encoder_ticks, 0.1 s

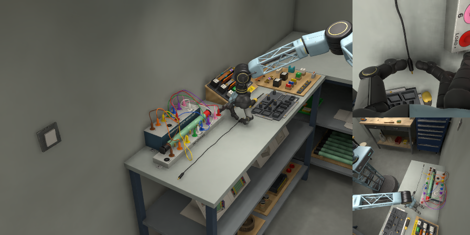R joints 55 79 62 85 102 -62 -135, 785 -265 6, 4 -3 -100, 93 -36 5, 19, tips 0 -22 158, 30 125 157, 0 20 160, -30 123 158. Torso joints 605. Base. Camera 131 1331 1099, 47 -71 -52, -86 -51 -7
2679,2942,2756,3017,3214,1340,517,19,0,-22,158,30,125,157,0,20,160,-30,123,158,605,0,0,2048

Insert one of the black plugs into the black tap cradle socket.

2679,2943,2754,3018,3212,1342,518,18,0,-22,158,30,125,157,0,21,160,-30,125,157,605,0,0,2048
